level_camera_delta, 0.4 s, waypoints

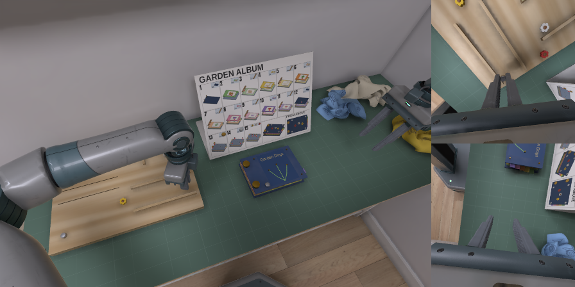R 499 583 426, -24 97 -8, -32 0 95, 50. L -85 653 307, 0 100 0, 15 0 99, 14. Base. Camera 1522, 1 82 57, 100 -1 0

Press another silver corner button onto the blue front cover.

R500500500500500500500 L650492570501477500486 B500500500
